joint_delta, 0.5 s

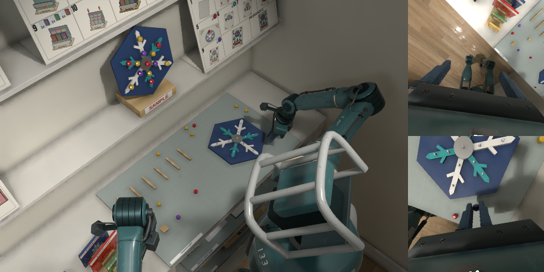R joints 62 123 -103 105 109 -38 -37, 176 -604 62, 27 2 -96, 10 -100 0, 15. L joints 112 32 -77 99 -67 110 -107, 401 115 388, 0 0 -100, 0 -100 0, 110. Torso joints 366. Base. Camera 139 481 1354, 18 -61 -77, -96 -27 -1

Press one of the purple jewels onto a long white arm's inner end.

R463328637442422432637485 B500500500
